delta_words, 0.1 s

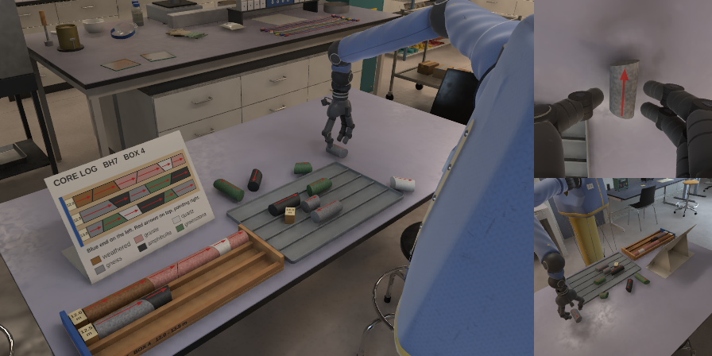R 277 792 1634, 0 100 0, 75 0 66, 48, tips 0 -36 176, 15 35 178, -15 35 178. Base. Camera 857, 0 51 86, 100 0 0

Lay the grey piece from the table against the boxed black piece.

R left 1 down 22 away 1 tipaway 0 open 1t500500500i500500500m500501500 B500500500
